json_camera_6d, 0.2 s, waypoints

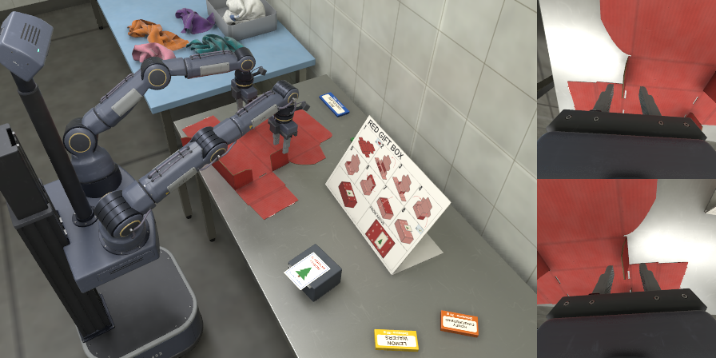R 44 -119 1831, -5 72 69, 57 58 -57, 46. L -94 -259 1962, -4 72 69, 58 58 -57, 46. Base. Camera 2127, -3 -69 -72
{"right": {"position": [0.044, -0.119, 1.831], "rotation": [0.817, -0.366, 0.446, 0.575, 0.585, -0.573], "gripper": 0.046}, "left": {"position": [-0.094, -0.259, 1.962], "rotation": [0.813, -0.378, 0.442, 0.580, 0.577, -0.575], "gripper": 0.046}, "base": [0.000, 0.000, 0.000]}

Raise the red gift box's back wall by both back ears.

{"right": {"position": [0.042, -0.097, 1.850], "rotation": [0.817, -0.365, 0.446, 0.574, 0.585, -0.573], "gripper": 0.044}, "left": {"position": [-0.093, -0.258, 1.962], "rotation": [0.814, -0.390, 0.431, 0.581, 0.576, -0.575], "gripper": 0.046}, "base": [0.000, 0.000, 0.000]}
